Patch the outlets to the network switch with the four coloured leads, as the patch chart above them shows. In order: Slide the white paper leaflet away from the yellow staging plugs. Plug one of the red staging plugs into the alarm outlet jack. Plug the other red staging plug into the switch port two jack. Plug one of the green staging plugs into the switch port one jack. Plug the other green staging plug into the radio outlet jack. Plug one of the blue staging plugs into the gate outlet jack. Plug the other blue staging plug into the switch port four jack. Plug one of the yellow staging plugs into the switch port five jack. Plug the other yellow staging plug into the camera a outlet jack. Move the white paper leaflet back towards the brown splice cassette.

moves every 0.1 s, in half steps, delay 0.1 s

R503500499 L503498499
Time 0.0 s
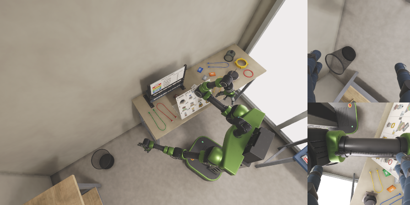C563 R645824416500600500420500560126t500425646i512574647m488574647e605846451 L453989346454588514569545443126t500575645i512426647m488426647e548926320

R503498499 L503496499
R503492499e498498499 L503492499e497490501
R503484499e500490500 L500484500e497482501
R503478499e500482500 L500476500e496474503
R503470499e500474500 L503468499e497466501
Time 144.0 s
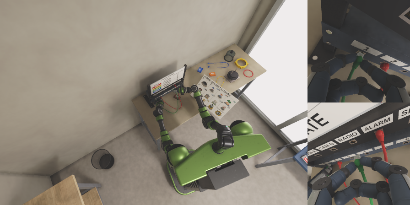C563 R544881475444571543582538543000t500488648i512510644m488478597e617867378 L497907458475570567570465562000t500510646i512487647m488522597e521876326

L500498500500488500500
L505498504500478500500
L507498508500470500500
L506498510500468500500
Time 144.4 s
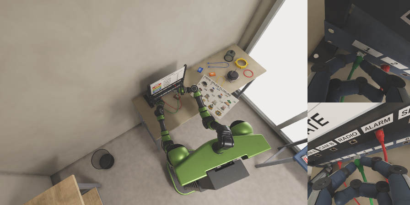C563 R544881475444571543582538543000t500488648i512510644m488478597e617867378 L497907458469570565564465568000t500510646i512487647m488522597e522876326

R501498498 L505498509500478500500
hold
L498500504
hold
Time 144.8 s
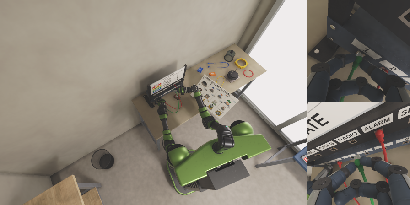C563 R544881475444571543582538543000t500488648i512510644m488478597e617867378 L498907459462570560556465576000t500510646i512487647m488522597e524876327

hold
L496500505
L495500506503500499500
L494500508
L493500510
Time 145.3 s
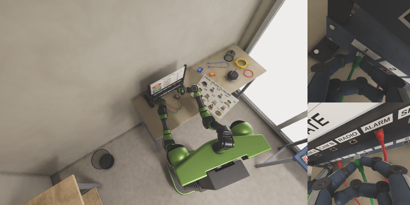C563 R544881475444571543582538543000t500488648i512510644m488478597e617867378 L498907460462570560555465576000t500509646i512487647m488522597e524876327

L492502512
L489502513
L489504513
L489504514
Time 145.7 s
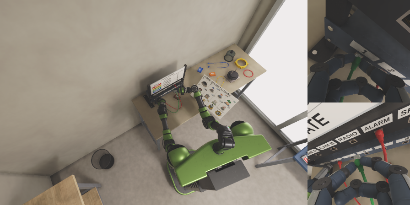C563 R544881475444571543582538543000t500488648i512510644m488478597e617867379 L498907460462569561555464575000t500508645i512486647m488522597e524875328

L489504514
L487502514
hold
hold
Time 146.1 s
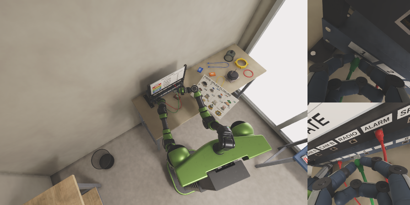C563 R544881475444571543582538543000t500488648i512510644m488478597e617867379 L497907461462570561555464575000t500507644i512484647m488522597e524875329

hold
L492502507
L496500505
L499500502
L501498498
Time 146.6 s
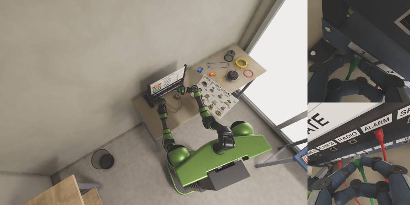C563 R544881475444571543582538543000t500488648i512510644m488478597e617867379 L497907461462570561555465576000t500506644i512484647m488522597e524875329

hold
L500498500
hold
Lt500493498
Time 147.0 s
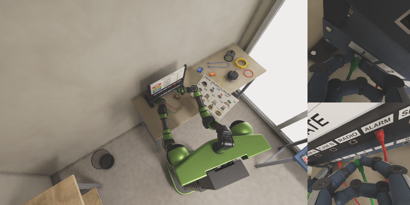C563 R543881475444571543582538543000t500488648i512510644m488478597e617867379 L498907461462570561555464576000t500507645i512484647m488522597e524875328

Lt500492498
Lt500506500i500497499
Lt500511499i500486499
Lt500515498i500483499
Lt500516499i500484499
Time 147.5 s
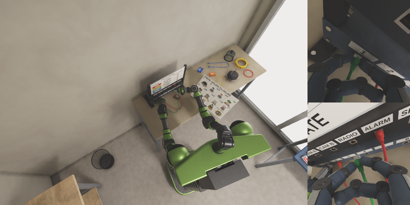C563 R544881475444571543582538543000t500488648i512510644m488478597e617867379 L498907461462570561555464575000t500509644i512481647m488522597e524875328

Lt500515501i500499500
Lt500511505i500507501
Lt500503507i500509501
Lt500502507i500506501
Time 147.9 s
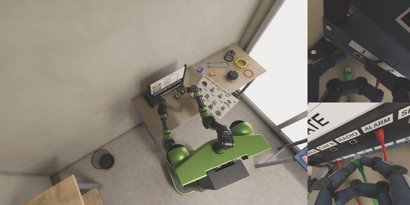C563 R544881475444571543582538543000t500488648i512510644m488478597e617867378 L498907461462570561555464575005t500518642i512471647m488522597e524876328

hold
Li500502500
hold
hold
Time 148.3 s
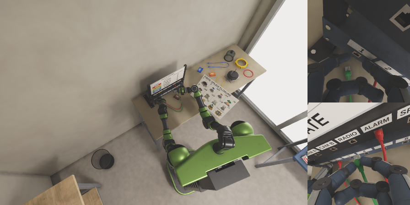C563 R544881475444571543582538543000t500488648i512510644m488478597e617867379 L499906461462569561556464575000t500514647i512477648m488522597e525876328

hold
hold
R494502499498500499500 L494504499498502499500
R487504498496498498500 L495502491
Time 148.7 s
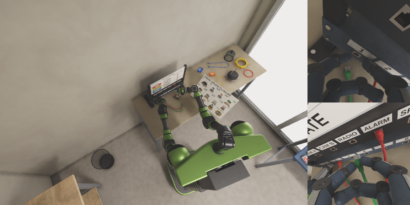C563 R544881475444571543582538543000t500488648i512510644m488478597e617867379 L499906461462569562556464575000t500514647i512478647m488522597e525876328

R479506501495498496500 L499498479500506500500
R473506505494498495500 L504494469499508502500
R473504509 L510488461500510500500
R476502513496498498500 L512484457500512500500
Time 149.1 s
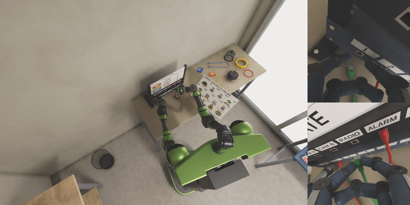C563 R541882475445573541582538543000t500488648i512510644m488478597e615865381 L498906459464569562557464574002t500519649i512478647m488522597e524877325

R485500513 L511488463500510500500i500500499
R490500511 L508492475
R495498506 L503494488500504500500
Li500499500
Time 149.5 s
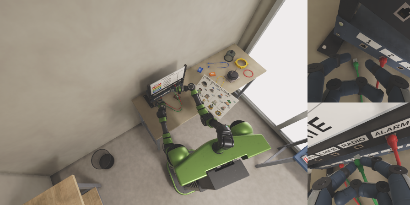C563 R537883478445574539582538543000t500488648i512510644m488478597e613862384 L500904452468569564562464570003t500520649i512478647m488522597e525879319

hold
hold
L502498496
hold
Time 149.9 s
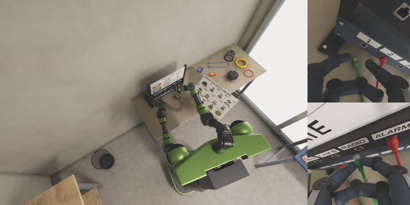C563 R537883479445574539582538543000t500488648i512510644m488478597e613861384 L501904452469570565563464569004t500520649i512477647m488522597e525879319

hold
R501500507501502498500
R499502515
R497502516500502500500
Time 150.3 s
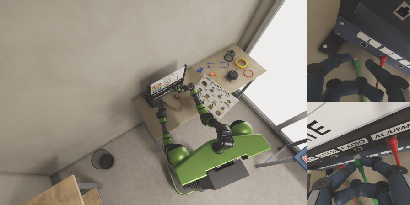C563 R537883479446574539582537543000t500488648i512510644m488478597e613861385 L501904452469570565563464569004t500520649i512477647m488522597e525879319

R497500512
R497498505
R498498504
hold
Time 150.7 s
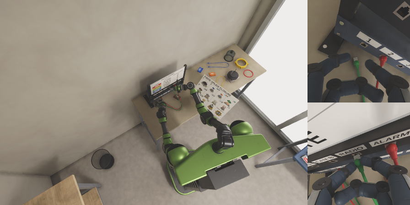C563 R536883482446574539582538542000t500488648i512510644m488478597e612859387 L501904452469570565563464569004t500520649i512477647m488522597e525879319

hold
R503498499
hold
R504498500
R503498499500502500500
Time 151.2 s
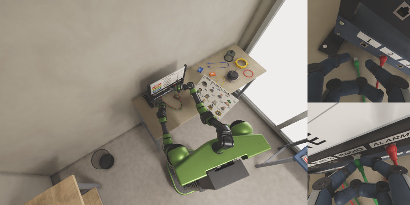C563 R536883482446574539582538542000t500488648i512510644m488478597e612859387 L501904452469570565563464569004t500520649i512477647m488522597e525879319

R498498499500512500500
R495498497500524500500
R491498496501530498500
R488498497503532499500
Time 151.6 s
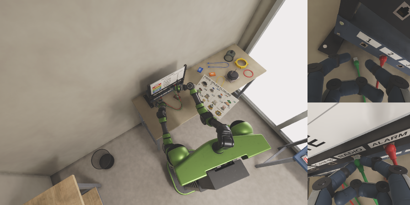C563 R536883482448574543585538537000t500488648i512510644m488478597e612860385 L501904452469570565563464569004t500520649i512477647m488522597e525879319

R489498499502522501500
hold
hold
hold
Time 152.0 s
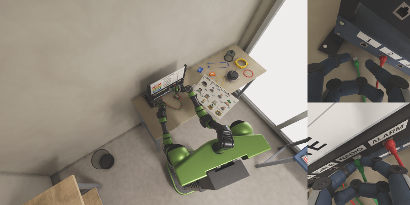C563 R535883482455574550589537524000t500488648i512510644m488478597e611863381 L501904451469570565563464569004t500520649i512477647m488522597e525879319

R497500501500500500500
hold
R496500503
R496502505500498500500
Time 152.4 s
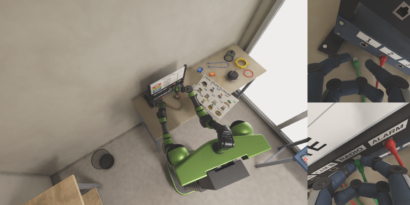C563 R535883482455574550590538524000t500488648i512510644m488478597e611863381 L501904452469570565563464569004t500520649i512477647m488522597e525879319

R495502506
R494502508
R493502510
R493504510
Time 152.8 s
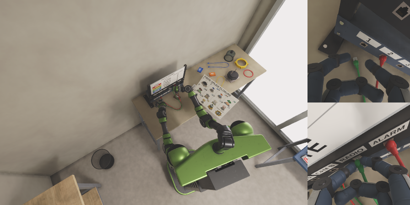C563 R534883483455574550589538524000t500488648i512511644m488478597e610863381 L501903451468570565563464569004t500520649i512477647m488522597e525879319

hold
hold
hold
R496504509503498499500
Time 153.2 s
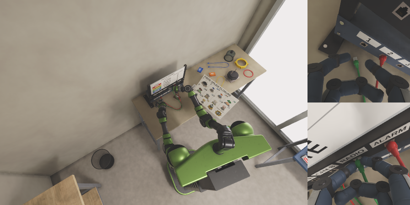C563 R534883483455574550589538525000t500489647i512511644m488478597e610862382 L501903451468570565563464569004t500520649i512477647m488522597e525879319

hold
R495504511
R492504512
R491504514
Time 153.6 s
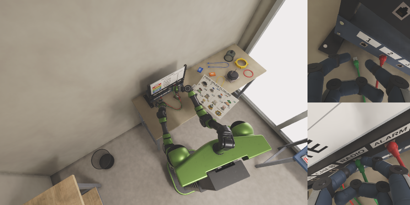C563 R534883483455574550589537526000t500489647i512511644m488478597e610862382 L501903451468569565563464569004t500520649i512477647m488522597e525879319

hold
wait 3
R493506514501500498500
hold
R492506516
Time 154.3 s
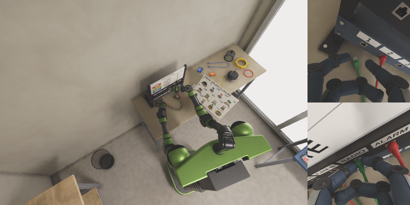C563 R534883483455574550589537526000t500490647i512512644m488478597e610862383 L501903451468569565563464569004t500520649i512477647m488522597e525879319

R491506518
R490506520
hold
hold
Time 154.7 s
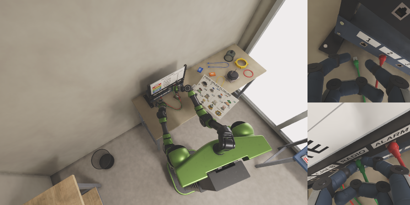C563 R534883483455574549589537526000t500490647i512512644m488478597e610861383 L501903451468569565563464569004t500520649i512477647m488522597e525879319

hold
R494504513
R497502507
R499500502
R501500498
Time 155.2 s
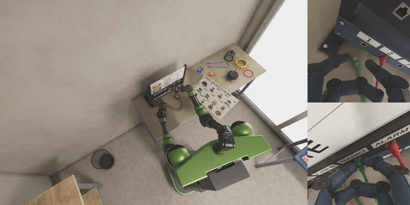C563 R534883483455574550589536526000t500490647i512512644m488478597e610862383 L501903451468570565563464569004t500520649i512477647m488522597e525879319

hold
hold
Rt500509497
Rt500509498
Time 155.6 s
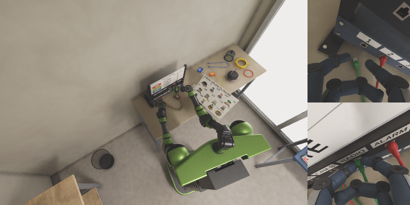C563 R534883483455574550589536526000t500489647i512512644m488478598e610863382 L501904452468570565563464569004t500520649i512477647m488522597e525879319

Ri500485494
Rt500500499i500496498
Rt500490499i500514498
Rt500486498i500512497
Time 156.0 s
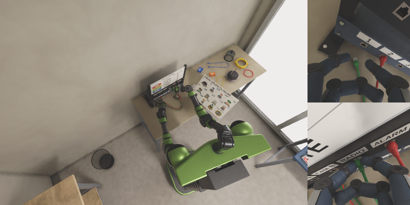C563 R534883483455574550589536526000t500489648i512512644m488478598e610863382 L501904451468570565563464569004t500520649i512477647m488522597e525879319

R498498499t500484497i500512496
Rt500484500i500510500
Rt500489503i500504502
Rt500496506i500500503
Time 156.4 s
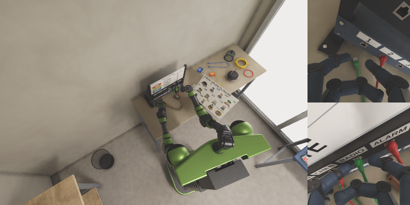C563 R534884483455574550589536526009t500476644i512526641m488478598e610863382 L501904452468570565563464569004t500520649i512477647m488522597e525879319

hold
hold
hold
hold
R499502502
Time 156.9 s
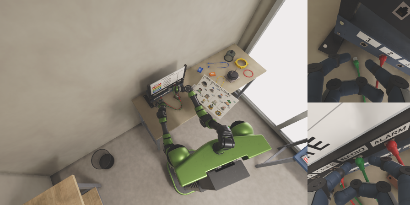C563 R534883482455574550589536527006t500478649i512524643m488478598e610863382 L501903451468570565563464569004t500520649i512477647m488522597e525879319

R500502500500502500500
R502502496502506501500
R503504493502510501500
R503506493503514504500
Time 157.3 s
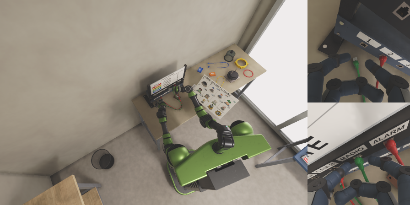C563 R535883482455574551590537525008t500477649i512524643m488478598e611863381 L501904452468570565563464569004t500520649i512477647m488522597e525879319

R503506495505518504500t500497502
R503504495505520504500
R504504497505520504500t500497503
R502504501505518504500
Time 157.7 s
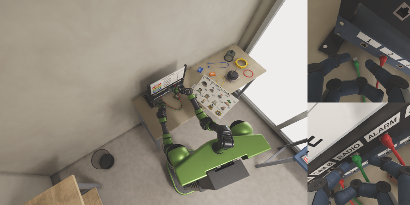C563 R535884481459572556591538518010t500474651i512524643m488478598e611867376 L501904451468570565563464569004t500520649i512477647m488522597e525879319

R503504504503514504500t500497502
R500504504501510503500
hold
hold
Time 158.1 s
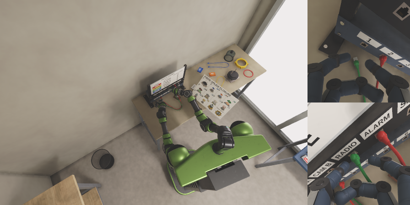C563 R536884480462570560591540511011t500473653i512524643m488478598e612869373 L501903451469570565563464569004t500520649i512477647m488522597e525879319

hold
R503502508 L500500500
R505502509
R505502509
hold
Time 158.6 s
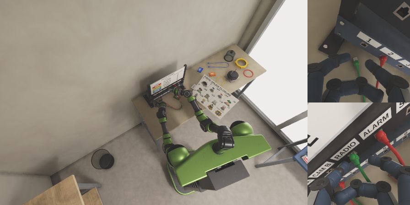C563 R536885480462570560591541510011t500473653i512524643m488478598e612869373 L501904451469570565563464569004t500520649i512477647m488522597e525879319

hold
hold
Rt500517492i500490503
Rt500520492
Rt500522490
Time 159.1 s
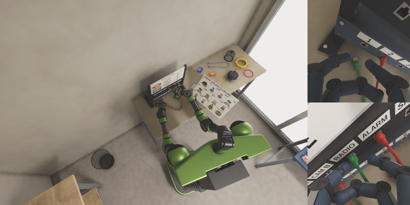C563 R536885481462570561591541510002t500481650i512521645m488478598e612869373 L501904452469570565563464569004t500520649i512477647m488522597e525879319

Rt500521487
Rt500523485
Rt500524484
Rt500521488
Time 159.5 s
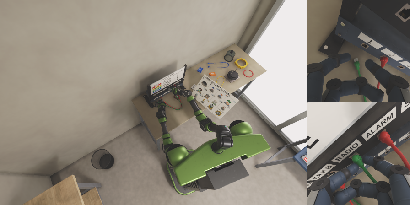C563 R534885481462570561591541510000t500494642i512516647m488478598e611869373 L500904451469570565563464569004t500520649i512477647m488522597e525879319

R513498504t500515495i500497499
Rt500509502i500495499
Rt500502506i500493498
Rt500495508i500492498
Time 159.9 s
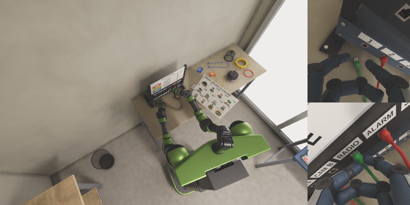C563 R535884480462570560591541510000t500498643i512515647m488479598e611869373 L500904451469570565563464569004t500520649i512477647m488522597e525879319

Rt500488506i500497499
Rt500485504i500501500
Rt500483499i500493498
Rt500486496i500480489
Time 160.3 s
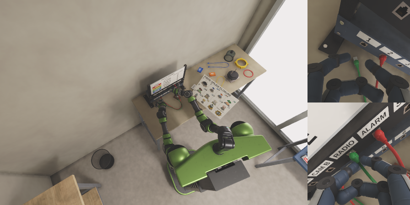C563 R537885480462570560591541510000t500491648i512512646m488479599e612869372 L501903451469569565563464569004t500520649i512477647m488522597e525879319

Rt500487495i500479488
Rt500493495i500484489
Rt500499499i500486488
Rt500503501i500482485
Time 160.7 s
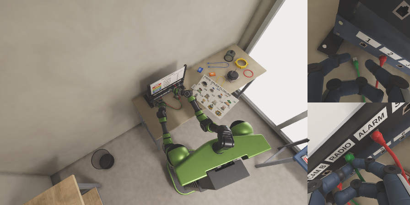C563 R537886481463571560591540509000t500482641i512498638m488478598e612869373 L501904452469570565563464569004t500520649i512477647m488522597e525879319

Ri500479482
Ri500479482
Rt500501500i500486485
Ri500496492
